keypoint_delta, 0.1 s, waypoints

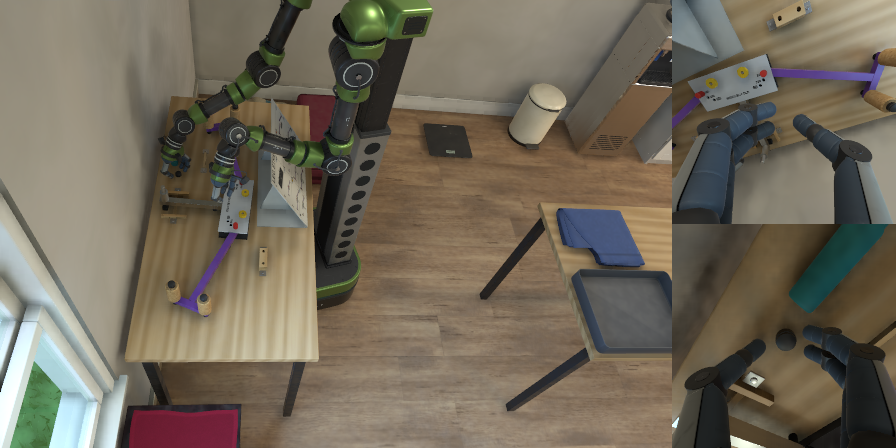R -386 1620 1339, 4 100 5, 67 -6 74, 39, tips 0 -28 146, 12 28 147, -12 28 146. L -164 1348 1033, 0 100 1, -39 1 -92, 18, tips 0 18 145, 12 -17 146, -12 -17 147. Base. Camera 2446, 12 81 58, 99 -15 0

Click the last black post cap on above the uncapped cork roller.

R500508500505499507494500494t500505500i500495500m500495500 L500499501498501495503501503t500500500i500500500m500500500 B500500500
